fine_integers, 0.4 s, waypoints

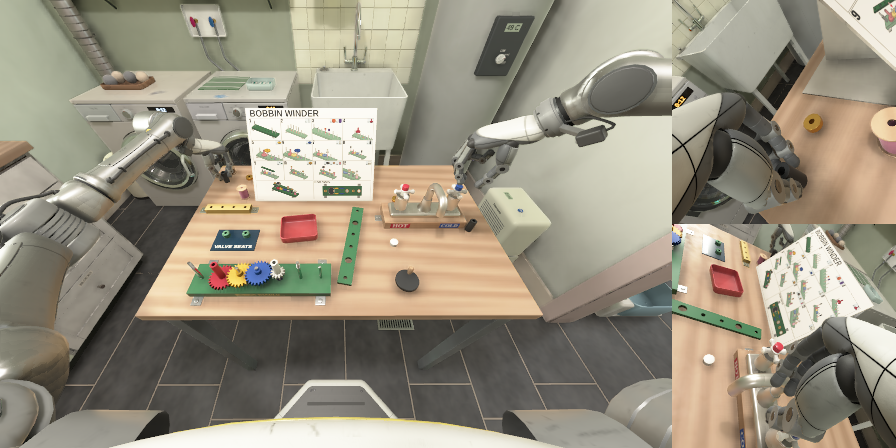R 543 -304 202, 0 0 -100, 57 82 0, 19, tips 16 33 134, 26 68 135, 6 68 135, -11 43 72. L 790 393 40, 0 0 -100, -83 55 0, 12, tips 16 -35 135, 26 -62 136, 7 -62 136, -11 -44 71. Base. Head 0 48. Camera 134 0 512, 67 0 -75, 0 -100 0
54293,-30406,20225,9370,29974,12,1926,1562,3276,13424,2593,6821,13506,642,6822,13500,-1053,4347,7158,78985,39276,3972,14871,-27673,-66,1151,1582,-3457,13521,2598,-6235,13585,652,-6221,13573,-1058,-4371,7078,0,0,0,-7,8381

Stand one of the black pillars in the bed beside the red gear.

54272,-30426,20234,9369,29973,16,1890,1564,3292,13417,2591,6809,13506,640,6828,13498,-1054,4345,7118,76654,38855,11084,11349,-29297,-77,0,1712,-4662,13169,2461,-5541,13389,660,-5785,13348,-1057,-4375,6601,8,1,-4,-22,8381
